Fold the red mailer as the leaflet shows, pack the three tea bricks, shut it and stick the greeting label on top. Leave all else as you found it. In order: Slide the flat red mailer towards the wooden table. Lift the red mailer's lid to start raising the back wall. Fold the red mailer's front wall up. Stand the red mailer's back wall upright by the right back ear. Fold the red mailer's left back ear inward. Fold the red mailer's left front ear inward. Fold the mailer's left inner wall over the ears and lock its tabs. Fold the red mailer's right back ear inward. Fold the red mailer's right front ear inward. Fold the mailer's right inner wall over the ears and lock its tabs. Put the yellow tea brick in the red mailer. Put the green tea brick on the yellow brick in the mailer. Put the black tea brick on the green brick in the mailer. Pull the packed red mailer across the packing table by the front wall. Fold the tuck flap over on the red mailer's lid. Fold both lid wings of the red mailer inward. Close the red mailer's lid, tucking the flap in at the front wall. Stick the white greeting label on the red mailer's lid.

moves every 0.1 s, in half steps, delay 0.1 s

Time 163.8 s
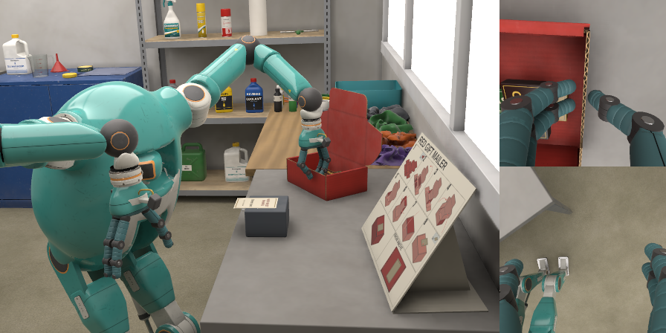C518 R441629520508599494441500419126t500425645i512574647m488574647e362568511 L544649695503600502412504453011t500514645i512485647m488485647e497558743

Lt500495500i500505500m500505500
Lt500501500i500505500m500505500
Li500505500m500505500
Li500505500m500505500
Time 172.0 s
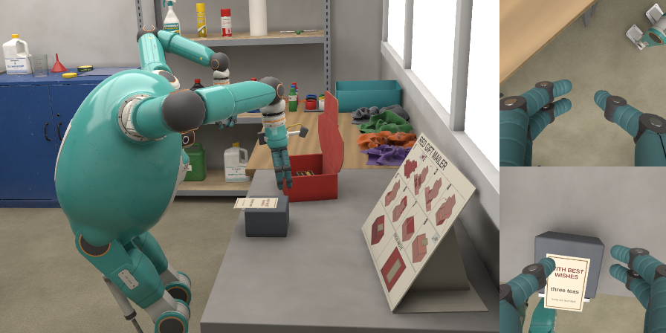C518 R516629626510599501507500400059t500461645i512538647m488537646e462569568 L472633803503600502427503431024t500521646i512480646m488480646e404552828

hold
hold
hold
R524480521501474501500t500503500i500497500m500497500 L525488480486476499500t500503500i500497500m500497500
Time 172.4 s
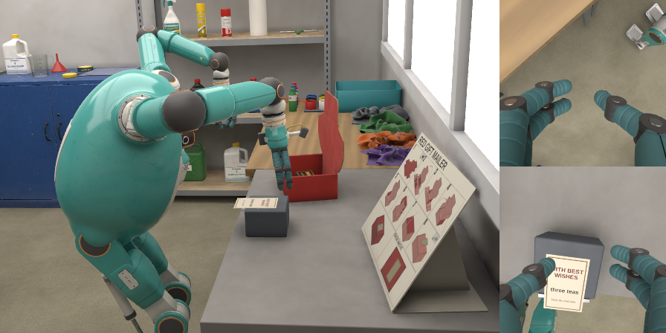C518 R516629626510599501507500400059t500461645i512538647m488537646e462569567 L472633803502600502427503431024t500521646i512480646m488480646e405552828

R551462543505450503500t500512500i500488500m500488500 L550476460470452500500
R564456550508440503500t500512500 L561472454466444504500
R561456550507440502500t500512500i500488500m500488500 L559472452466444507500
R558454550507440499500t500504499i500497499m500497499 L558472451463446509500
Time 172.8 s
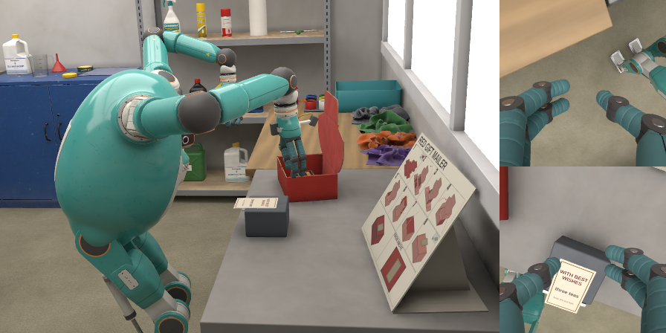C518 R525623633507599508536504407043t500470646i512530647m488530647e472571572 L481629796503599486450490414029t500524646i512478646m488478646e411555830

R558454550509440498500t500503500i500497500m500497500 L558472451463446512500
R560456549510440496500t500503499i500497499m500498499 L559472452465448515500
R561456550510440493500t500508498i500493499m500494499e555500553 L559472452464448519500
R561460550512440492500t500501500i500499500m500499500e549494555 L559472452465450524500
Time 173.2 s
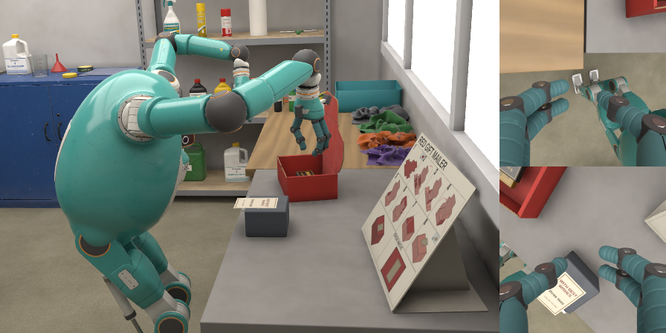C518 R538613645502599517574510433032t500475645i512525646m488524646e486573582 L494622785505592462489463408030t500524646i512477646m488477646e422560833

R559466551512440492500t500505499i500496499m500496499e553502562 L558472454465452526500
R562478554512442489500t500497501i500502501m500501501e552504567 L559472452463452528500
R562494557512442489500t500497501m500501501 L558476451461454532500
R566492559514442485500 L559470452463458533500
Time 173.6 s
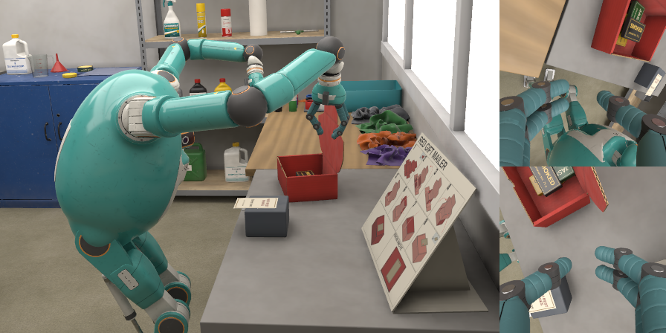C518 R551606656498596526596510473024t500480644i512521646m488521646e497574596 L507616773506580440531441425030t500524646i512477646m488477646e434567835

R561506556512446487500 L558476454464460538500
R536506535508468491500 L559474452464464540500
R512502511 L558474451462466542500e553522487
R500500497501498499500 L558474454464468543500
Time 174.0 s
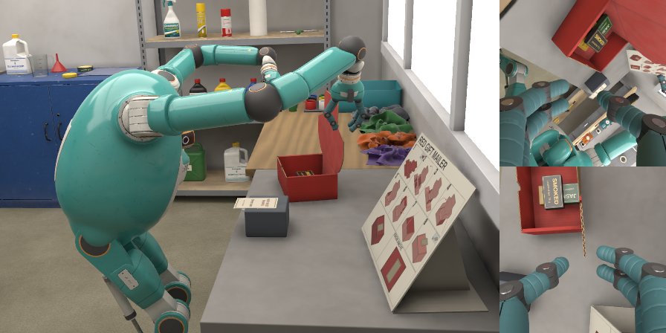C518 R563605668495594534600502509029t500476645i512523647m488523647e505575610 L520609763507562422567439457030t500524646i512477646m488477646e446573833

L560472459464470543500
R500502500 L566474468462474547500
L569470478463478549500
L572468487462482550500
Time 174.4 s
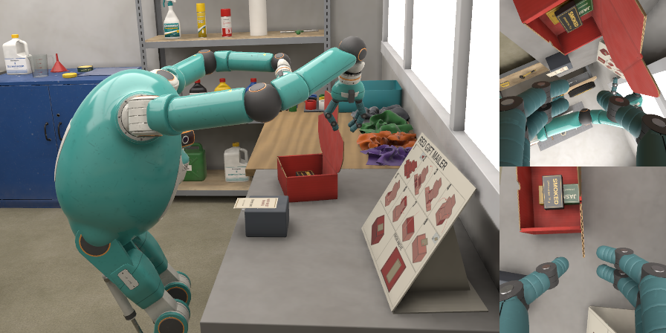C518 R563605668495594534599502510030t500476645i512523647m488523647e505575610 L534603753508541409591460490030t500524646i512477646m488477646e458579829

L573470488463484549500
L581480473471488542500
L580490458477492531500
L551496467488496516500
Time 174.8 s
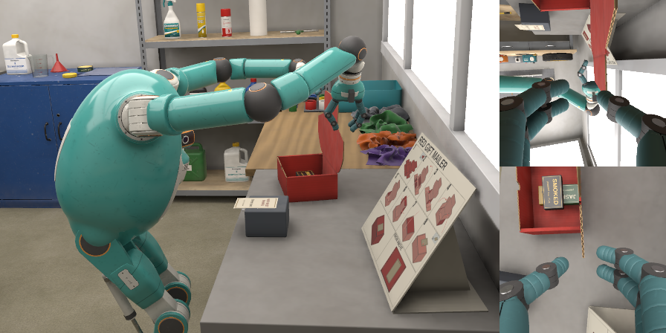C518 R563605668495594534599502510030t500476645i512523647m488523647e505574610 L550596749508519402600494507030t500524646i512477646m488477646e472586821

L518498487497498505500
hold
hold
R497522503 L503504476
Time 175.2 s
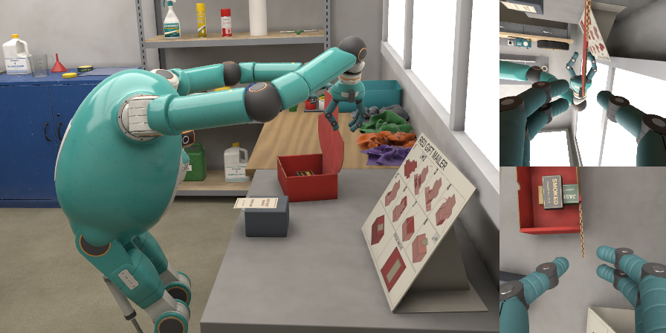C518 R563605668495594534599502510030t500476645i512523647m488523647e505574610 L557595745508514401600503509030t500524646i512477646m488477646e479588816

R494542508 L507508451
R497546511 L506510444
R496542514t500504500i500496500m500496500 L503506449t500496500i500504500m500504500e515498487
R496542517t500505500i500495500m500495500 L500504470t500495500i500505500
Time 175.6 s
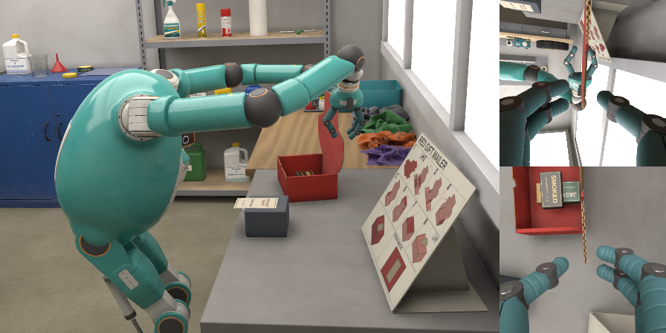C518 R562612669495594534599502510030t500476645i512523647m488523647e505578609 L558597737508514401600503509030t500524646i512477646m488477646e481589813

R499538514i500495500m500495500 L500502492t500495500m500504500
R500522508t500505500i500495500m500495500 Lt500495500i500505500m500504500
Rt500505500i500495500m500495500 Lt500495500i500505500m500504500
R500500500t500505500i500495500m500495500 Lt500495500i500505500m500504500
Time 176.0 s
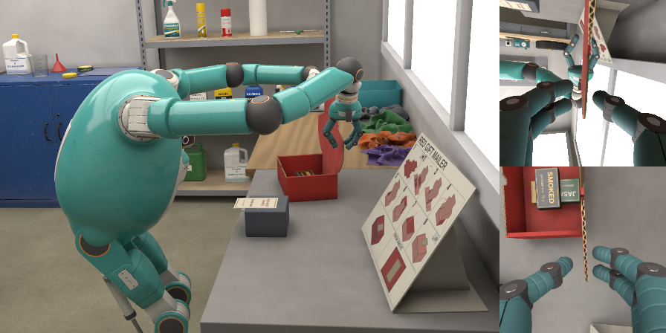C518 R561620672495594534599502510019t500481645i512518647m488518647e505582609 L558597733508514401600503509020t500519646i512482646m488481646e482588813

Rt500505500i500495500m500495500 Lt500495500i500505500m500504500
Rt500505500i500495500m500495500 L500500500t500495500i500505500m500504500
Rt500505500i500495500m500495500 Lt500495500i500505500m500504500
Rt500505500i500494500m500495500 Lt500495500i500505500m500504500
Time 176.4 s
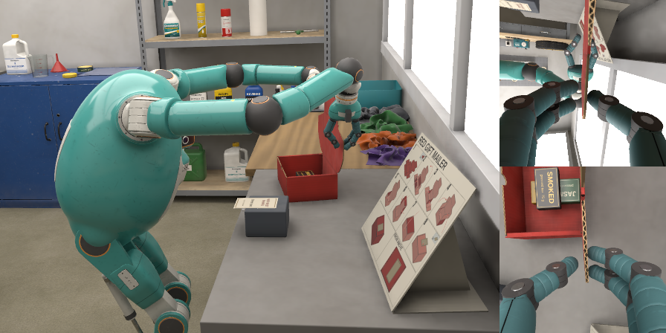C518 R561620672495594534599502510008t500487645i512512647m488512647e505582609 L558597733508514401600503509009t500513646i512488647m488486646e482588813

Rt500505500i500494500m500494500 Lt500495500i500505500m500504500
Rt500505500i500494500m500494500 Lt500495500i500505500m500504500
Rt500510495i500491496m500492496 Lt500500499i500500499m500505500
Rt500521487i500483490m500483491 Lt500501499i500500499m500505500
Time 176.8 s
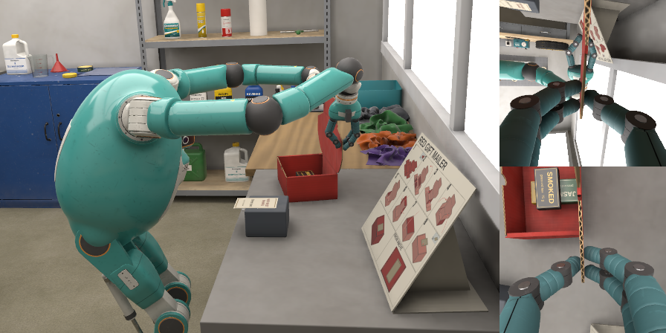C518 R561620672495594534599502510000t500491646i512508648m488508648e505582609 L558597733508514401600503509001t500508646i512491647m488490647e482588813

Rt500530479i500476485m500477486 Lt500487494i500511496m500508497
Rt500529480 Lt500475486i500520491m500515492
Rt500529481i500476487m500476487 Lt500467479i500525487m500521487
Li500525486m500522487
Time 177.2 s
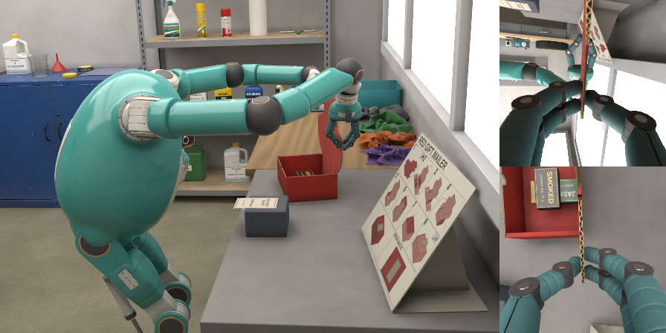C518 R561620672495594534599502510000t500493645i512507646m488506646e505582609 L558597733508514401600503509000t500508645i512493647m488493647e482588813

R501496499 Lt500470480
hold
hold
hold
